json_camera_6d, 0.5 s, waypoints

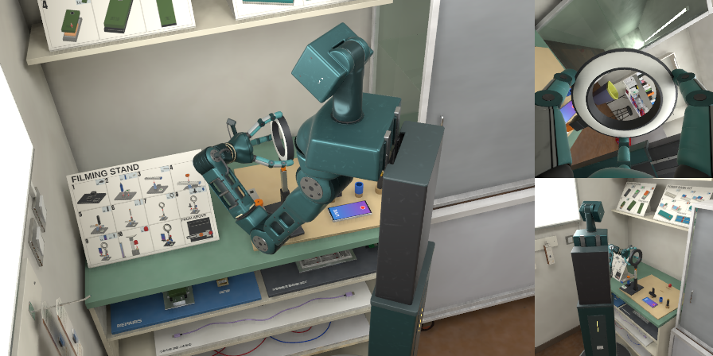R 35 -117 1750, 94 -27 22, 26 12 -96, 145, tips 0 -80 153, 70 40 152, -70 41 152. Base. Camera 1375, -7 -77 -64
{"arm": {"position": [0.035, -0.117, 1.750], "rotation": [-0.232, -0.956, -0.178, 0.261, 0.115, -0.959], "gripper": 0.145, "thumb": [0.000, -0.080, 0.153], "index": [0.070, 0.040, 0.152], "middle": [-0.070, 0.041, 0.152]}, "base": [0.000, 0.000, 0.000]}

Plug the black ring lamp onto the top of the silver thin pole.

{"arm": {"position": [0.036, -0.110, 1.756], "rotation": [-0.232, -0.956, -0.179, 0.261, 0.116, -0.958], "gripper": 0.130, "thumb": [0.000, -0.067, 0.156], "index": [0.055, 0.024, 0.157], "middle": [-0.053, 0.023, 0.157]}, "base": [0.000, 0.000, 0.000]}
